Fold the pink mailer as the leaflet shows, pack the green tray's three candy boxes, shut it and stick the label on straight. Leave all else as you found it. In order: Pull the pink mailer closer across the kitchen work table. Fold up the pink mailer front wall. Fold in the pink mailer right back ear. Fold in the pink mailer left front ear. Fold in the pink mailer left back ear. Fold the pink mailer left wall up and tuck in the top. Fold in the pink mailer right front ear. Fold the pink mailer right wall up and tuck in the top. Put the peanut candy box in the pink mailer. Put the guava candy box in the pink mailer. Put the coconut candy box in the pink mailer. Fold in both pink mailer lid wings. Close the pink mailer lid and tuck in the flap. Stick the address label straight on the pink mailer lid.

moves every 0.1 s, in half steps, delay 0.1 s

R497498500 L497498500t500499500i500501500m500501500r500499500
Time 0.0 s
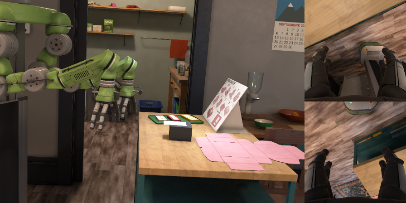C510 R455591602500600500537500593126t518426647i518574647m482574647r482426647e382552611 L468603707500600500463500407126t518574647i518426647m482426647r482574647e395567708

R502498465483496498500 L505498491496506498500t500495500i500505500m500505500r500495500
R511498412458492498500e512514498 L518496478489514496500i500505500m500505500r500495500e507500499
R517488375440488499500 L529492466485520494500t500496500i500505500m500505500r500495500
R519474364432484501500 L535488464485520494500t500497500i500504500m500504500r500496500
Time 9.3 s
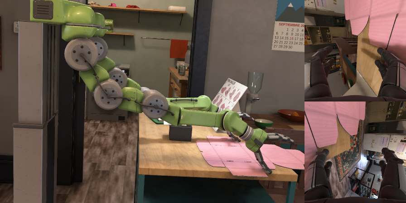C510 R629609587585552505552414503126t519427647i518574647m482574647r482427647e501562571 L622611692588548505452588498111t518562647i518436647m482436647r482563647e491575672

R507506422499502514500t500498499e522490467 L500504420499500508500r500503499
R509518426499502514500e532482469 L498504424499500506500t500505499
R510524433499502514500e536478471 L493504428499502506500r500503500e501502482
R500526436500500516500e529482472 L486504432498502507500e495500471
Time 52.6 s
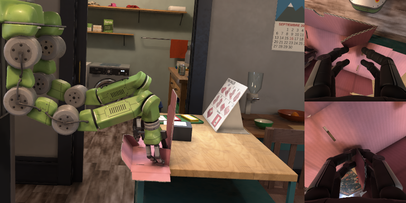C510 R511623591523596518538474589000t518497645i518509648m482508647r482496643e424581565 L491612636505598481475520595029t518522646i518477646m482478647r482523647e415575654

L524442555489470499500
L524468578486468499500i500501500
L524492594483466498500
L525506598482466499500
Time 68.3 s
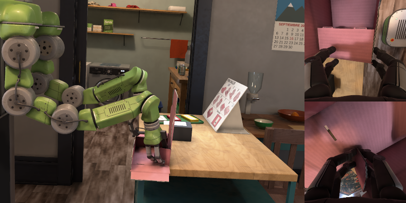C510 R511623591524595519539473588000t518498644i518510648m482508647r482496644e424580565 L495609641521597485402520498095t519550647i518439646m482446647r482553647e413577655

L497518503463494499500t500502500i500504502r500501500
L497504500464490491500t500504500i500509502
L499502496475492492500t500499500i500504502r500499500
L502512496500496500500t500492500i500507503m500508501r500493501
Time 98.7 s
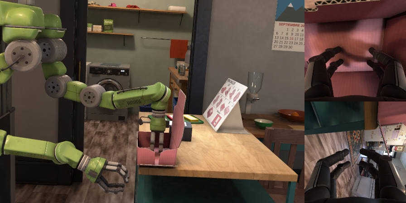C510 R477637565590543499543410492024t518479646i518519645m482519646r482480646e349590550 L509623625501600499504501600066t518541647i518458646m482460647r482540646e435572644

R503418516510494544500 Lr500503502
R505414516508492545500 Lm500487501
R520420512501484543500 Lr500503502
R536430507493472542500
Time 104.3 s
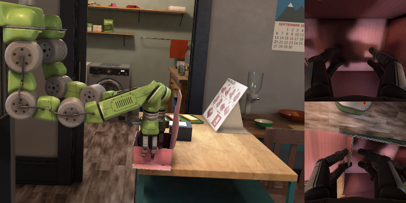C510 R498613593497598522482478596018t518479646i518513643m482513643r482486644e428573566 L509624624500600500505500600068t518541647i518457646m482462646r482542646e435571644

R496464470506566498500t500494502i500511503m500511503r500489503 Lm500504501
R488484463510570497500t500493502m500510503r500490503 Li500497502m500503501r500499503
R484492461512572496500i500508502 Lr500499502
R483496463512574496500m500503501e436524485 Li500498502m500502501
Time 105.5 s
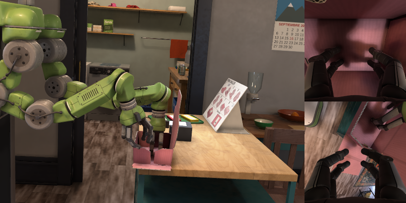C510 R492600576532592520578462550029t518477646i518522646m482522647r482478647e403576559 L508623625500600500505500600068t518541647i518456647m482462647r482541646e435571644

Lm500498501
R507504502 Li500503501m500497501
Li500504501
R507504502 Lm500496501
Re511514501 Li500505501
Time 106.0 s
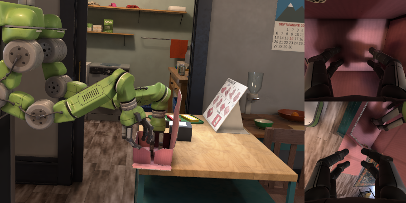C510 R492601576532593520578462550029t518477646i518522646m482522647r482478647e403576559 L509624625500600500505500600069t518541647i518456646m482462646r482541646e436571644

Re511514501 Lm500495501
Lm500494501
Li500506501
Ri500501500m500501500r500499500 Lm500493501r500499502
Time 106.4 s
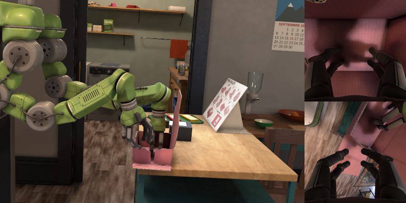C510 R492601576532593520578462550029t518477646i518522646m482522647r482478647e404577560 L508624625500600500505500600069t518541647i518456646m482462646r482541646e435571644

R493522498504512489500t500494500i500507500m500507500r500493500 Li500507501
R474550490511530466500t500488500i500512500m500512500r500488500 Li500508501m500492501
R458570483517540451500t500484500i500516500m500516500r500484500
R452572479517544445500t500483500i500517500m500518500r500482500 Li500509501m500491501
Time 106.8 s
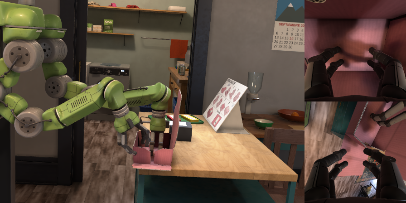C510 R488607575549585520577448537046t518469647i518531647m482530647r482470647e394583559 L509624625500600500505500600069t518541647i518456646m482461646r482541646e435571644

R455568480516544446500t500483500i500518500m500518500r500482500
R459564481513542449500 Li500510501
R462562482512540452500 Lm500490501r500498503
R469558487511532460500 Li500511501
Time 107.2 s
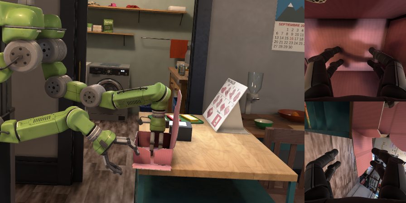C510 R479619570580559507559419508084t518450647i518549647m482549647r482451647e357590554 L508623625500600500505500600069t518541647i518456647m482461646r482541646e436571644

R477552493509524467500 Lm500490501
R481550495509522470500 Li500511501
R490554498505516478500 Li500511501r500498502
R503560500503508487500 Li500512501
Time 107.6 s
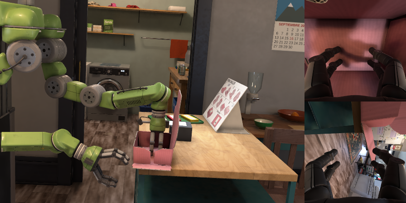C510 R473630568592538495538408493086t518449647i518551647m482550647r482450647e347591542 L508623624500600500505500600068t518541647i518457647m482458647r482542647e436571644

R510564500 Li500512500m500494500
R514560501 Lr500497501
R526546500 Li500512500
R537528501 Li500512500m500497500
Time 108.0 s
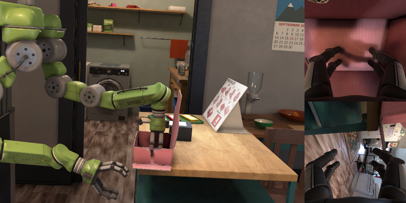C510 R475642567594535493534406492086t518449647i518551647m482550647r482450647e350595541 L508623624500600500505500600067t518541647i518458647m482456647r482543647e436571644

R546514499 Lr500496501
R551506500 Li500512500m500498501r500495502
R550502501
R548500502 Lm500499501
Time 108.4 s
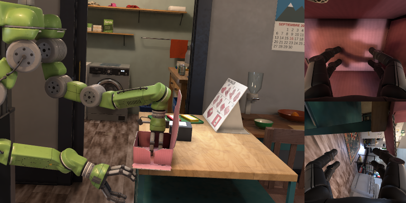C510 R484644567594535493534406492086t518449647i518551647m482551647r482450647e355599547 L508623624500600500505500600067t518541647i518458647m482456647r482543646e436571644

R534492504 Li500513500r500494502
R517482505 Lm500501500
R504478505
R504478505 Lr500493502
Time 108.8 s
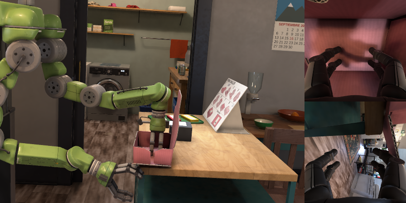C510 R488641567593535493534406492086t518449647i518551647m482551647r482450647e360600550 L508623624500600500505500600067t518541647i518458647m482456647r482543646e435571644

R507476505 Lm500502501
R506476508503500500500
R506476511506500501500 Lm500503501r500492502
R504478512506500501500
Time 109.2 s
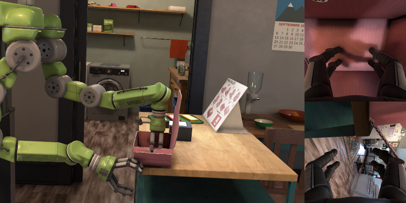C510 R488636568594535494534407490085t518449647i518550647m482551647r482450647e359599549 L508623624500600500505500600066t518541647i518459647m482456647r482543647e436571644

R505486509 Lm500504501r500491502
R505496506 Lm500505500r500491501
hold
Ri500502500 Li500513500r500490501
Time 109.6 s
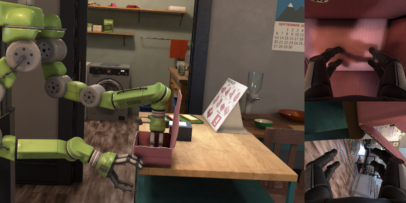C510 R488633569594535494534407489085t518449647i518550647m482551647r482450647e359598548 L508623624500600500505500600066t518541647i518459647m482456647r482543647e435571644

Lm500506500
R503494510511502507500 Lr500489501
R500484523523502515500 Lm500507500
R495474529530500522500 Lr500488501
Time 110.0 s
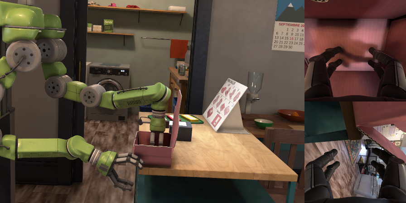C510 R488632571593538496537408483086t518449647i518551647m482551647r482450647e359598548 L509623624500600500504500600066t518541647i518459646m482457646r482543646e436571644

R493470529530500525500
R493464523526500525500 Lm500506500
R492462519524498527500 Lr500487501
R491460520523500528500 Lm500506500
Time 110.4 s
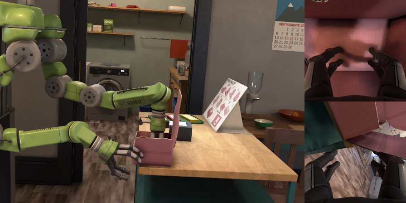C510 R485625576585553505551421465086t518449647i518551647m482551647r482450647e360595549 L509623624500600500504500600066t518541647i518459646m482459646r482543646e436571644

R492460522521500529500
R496460524521500529500 Lr500486501
R496462524520502531500
R503466529512498524500 Lm500504501
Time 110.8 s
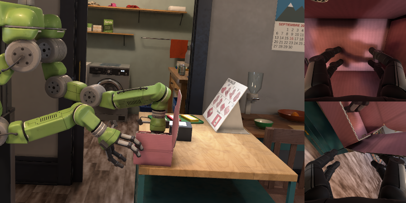C510 R482616580573567515565440454087t518449647i518552647m482551647r482450647e364592552 L509623624500600500504500600066t518541647i518459646m482460646r482543646e436571644

R511474535503490513500i500500499 Lm500503501r500485501
R513486528498490504500
hold
Lr500485501
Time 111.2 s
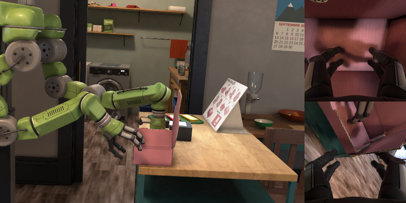C510 R483611585566572519572446455087t518449647i518552646m482551647r482450647e371591554 L509623624500600500504500600066t518541647i518459647m482460647r482542647e436571644

Lm500503501
R507504502i500499501
R517500505497496500500 Li500512499m500503500
R533494506493490498500 Lr500485500
R538486513493486498500 Lm500503500
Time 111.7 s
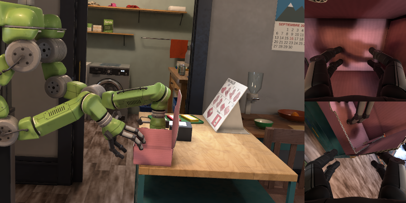C510 R484611586566572520572445458086t518449647i518551647m482551647r482450647e373591554 L509623625500600500504500600062t518541647i518463646m482459646r482541647e435571644

R535482521496486498500 Li500506500
R530486525501486502500 Li500505501m500504501
R533494525503482507500 Li500503501
R534510519504478515500i500499500 Li500502501
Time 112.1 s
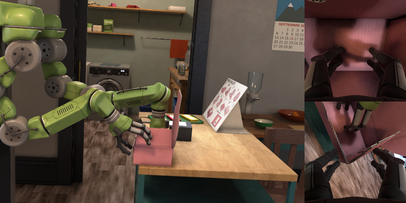C510 R490607590564572526576444466087t518449647i518551647m482551647r482450647e380591557 L509624625501600500504500600060t518541647i518465646m482458646r482541646e435572644

R533524512502476519500 Li500501501
R528528503499478527500 Li500500502
R525526495494482533500t500502500 Li500499502
R521524494486486537500i500496501 Li500498502
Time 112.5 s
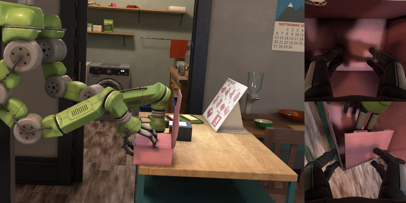C510 R495610592548580536588457479090t518447646i518553646m482551647r482447647e393589559 L509624625501600500504500600060t518541647i518464646m482458646r482540646e435572644

R519524495478488536500r500503500 Li500497502m500505502r500487501
R516522497471490534500t500504501 Li500496502r500488501
R514520499467492532500r500504500 Li500495501m500506501
R512520498465496530500i500496500m500497500 Li500494501
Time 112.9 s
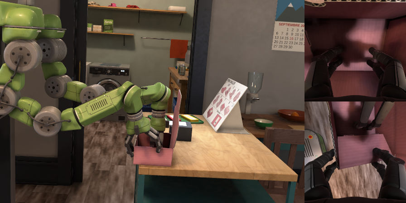C510 R496613590526593525597476491089t518447647i518551646m482552646r482447646e409582562 L509623625501600500504500600061t518541647i518464647m482458647r482540647e435572644

R512522498465496530500t500508500i500490500m500491500r500509500 Li500493501m500507501r500489501
R509518498475498523500t500510500i500487500m500488500r500511501 Li500492501
Rt500508500i500491501m500493501r500507501 Li500492501r500490501
R506510498495500504500t500505500i500497500m500498500r500503500 Li500491501m500509500r500491501
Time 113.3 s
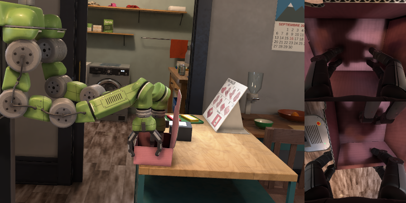C510 R497615590509599506600491497081t519448647i518545646m482545646r482453647e420575567 L509623625501600500504500600062t518541647i518463646m482457647r482539647e435572644

Rt500503500i500501500m500502500r500499500 Li500490501
Rm500503500 Lr500492501
R503510497t500502500i500503500m500504500r500498500 Li500489501m500510500
R502510499497502503500t499498500i500508500m500509500r500494500 Li500488501
R499512498494502502500t499493500i500512500m500512500r500490500 Li500487501m500511500r500493501
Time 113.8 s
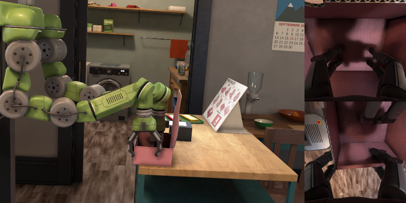C510 R497615590509599506600491498081t519448646i518545646m482545647r482452647e421574567 L509623625501600500504500600062t518541647i518463646m482457647r482539647e435572644

R499512498t500493500i500513500m500512500r500491500 Li500486501
R499510496496502501500i500512500m500510499 Li500485501r500494501
R499506493494502499500i500509499m500507499 L491548502m500512500
R501504489492502499500i500508499m500505499 Li500485501r500494501
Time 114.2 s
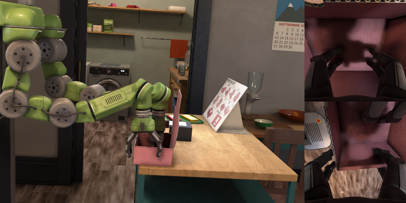C510 R495616590509600503600491497099t519441646i518556647m482558647r482442647e420575568 L509624625500600500504500600063t518541647i518462646m482457647r482539646e435572644

R503502485492502499500m500501500
R506500482493502498500m500498500 Lm500513500r500495502
R505500481493502498500 Lt500501500i500486501r500496502
R503500482493504498500i500502499 Lr500497502
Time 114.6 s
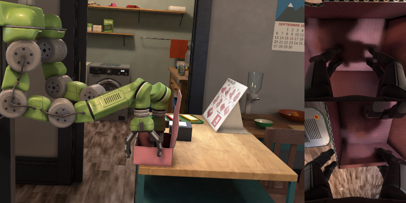C510 R495615588511599498599489499104t519441646i518561646m482561646r482442647e419575568 L509624625500600499504501600064t518540647i518460646m482457647r482538646e435572644

R505502483i500501500 Lm500513500r500498502
Lt500501500i500487500r500499502
Ri500499500 Lr500500502
Ri500499500 Lr500501502
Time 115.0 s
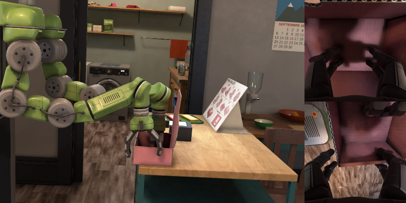C510 R495615588512599496599488500105t519441646i518562646m482560646r482442647e418575568 L509624626500600499504501600067t518541647i518458647m482459647r482537646e435572644

R503512495499506496500i500498500 Lr500501502
R503520507498506488500 Li500494501m500511500r500501502
R502530512501506482500i500497501 Li500495501m500510500r500502502
R501538507501504479500 Li500496501
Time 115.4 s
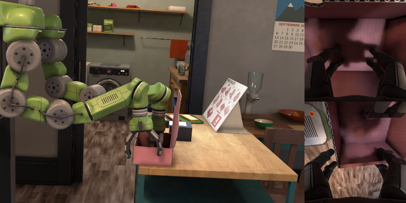C510 R495616588516599496599484500105t519441646i518562646m482559646r482442647e416577568 L509624625500600500504500600073t518542647i518453646m482461646r482540646e435572644

R501544502501504476500i500496501 Lt500499500i500496501m500507500r500500503
R503546500500502474500 Li500497501r500500503
R504546499499502473500i500496501m500499501 Lm500506500
R503546497500500474500i500495501e445544483 Li500498501m500505500e498512501
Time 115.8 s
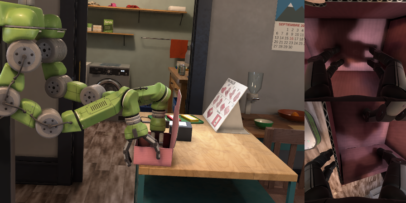C510 R495622589533594497594466498104t519441646i518561646m482560646r482442647e406586565 L509624625500600500504500600071t518541647i518455646m482463646r482541646e436572644

R501542492498500481500m500497501 Li500499501m500504500
R500532487494502489500i500493502 Li500500502m500503501
R501522479489502496500i500490502m500495501 Li500501502
R501518473488504502500m500494501 Li500502502m500502501
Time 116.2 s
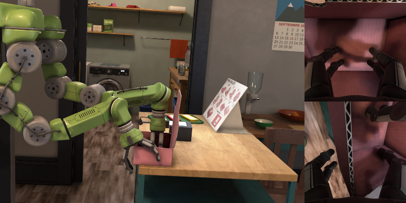C510 R496627589549587498587451500107t519441646i518564645m482562646r482442647e397592562 L509623625500600500504500600071t518541647i518454646m482462646r482540646e436571644

R500514469487506503500i500488502 Li500504501r500502502
R499512464488508502500i500487503m500495501 Li500505501m500502500r500503502
R499512467i500485503m500496501 Li500507500r500504502
R500512472495510504500i500484503m500499500 Li500508500m500502500r500505502
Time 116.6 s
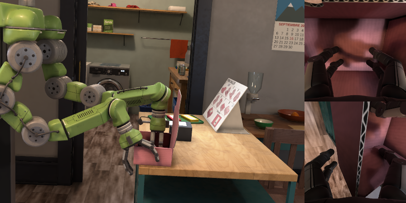C510 R496627587551586493586449506108t519441646i518565645m482557647r482442647e396593562 L509623625500600499504501600073t518541647i518453647m482461647r482538646e435571644

Ri500482503m500502500 Li500510500r500505503
Ri500481503 Li500510501r500505503
Ri500479503 Li500511501m500500501r500506503
R501512476i500478503 Li500512501
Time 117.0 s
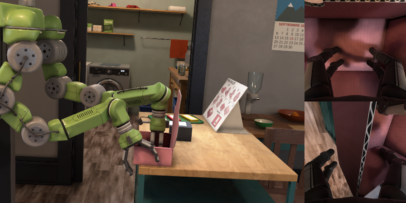C510 R496627586551586491586450507108t519441646i518565645m482558647r482442647e396593562 L509624625500600499504500600072t518541647i518453646m482461646r482539646e435571644

R501512473i500477503 Li500513500r500506503
R500512472i500476503 Li500514500m500499501
R500512472i500475503m500501500 Li500515500m500498501r500507503
R500512474i500475502 Li500514500m500497501
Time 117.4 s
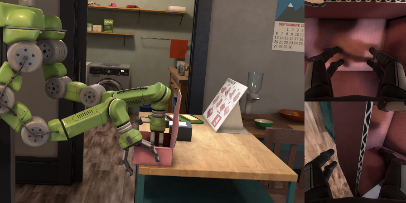C510 R496626585551586491586450507107t519441646i518564646m482558647r482442647e396593562 L509624625500600500504500600070t518541647i518456646m482462647r482540646e435571644

Ri500475502 Li500514500
Ri500476502 Li500512500m500497500
Ri500477502 Li500508500r500511502
Li500506500r500512502
R500520484503508503500 Li500505500r500513502
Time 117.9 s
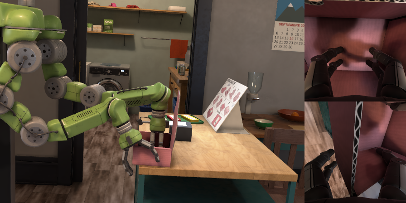C510 R496626584551585491586449506102t519441646i518559646m482558647r482442647e396593562 L509623624501600500504500600062t518541647i518464646m482459646r482537646e435571644

R497526484 Li500504501m500499501
R497532484501508502500 Li500503501r500514502
R497536484501508502500 Li500502501r500515502
R499534486501508502500 Li500501501r500516502
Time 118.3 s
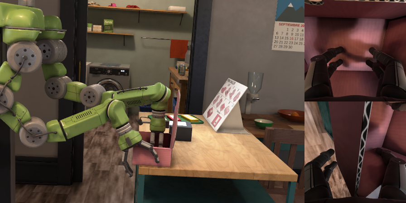C510 R496628584552585492585448505100t519441646i518557647m482558647r482442647e395593561 L509624624500600500504500600062t518541647i518464646m482459646r482537646e435571644

R499536486503508503500i500481501 Li500500501r500517502
R497538484503508503500i500482501 Li500499501r500518502
R500538484501508502500i500484501 Li500498501r500519502
R500538484501506502500i500487501 Li500497502r500520502
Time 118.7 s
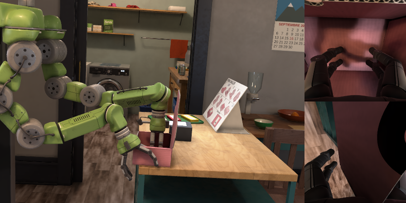C510 R495631584554584493584446503096t519441646i518553647m482558647r482442647e393594560 L509624624501600500504500600062t518541647i518464646m482459646r482537646e435571644

R499542486503506503500i500489501 Li500496501
R497544484i500490501 Lr500521501
Ri500491502 Li500494501r500522501
Ri500492502 Lr500523501
